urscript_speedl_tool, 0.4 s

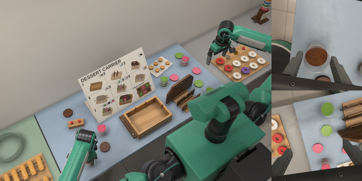R 428 1036 988, 0 100 0, -84 0 -53, 110. L -277 1208 471, -12 99 -7, -54 -1 84, 59. Base. Camera 1280, -2 80 60, 100 3 0

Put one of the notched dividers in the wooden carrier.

speedl(in_tool([0.000, 0.000, 0.000, 0.00, 0.00, 0.00]), a=5) # right
rq_move(0) # right
speedl(in_tool([0.003, -0.001, -0.012, 0.00, 0.00, 0.00]), a=5) # left
rq_move(97) # left
set_base([0.000, 0.000, 0.000])
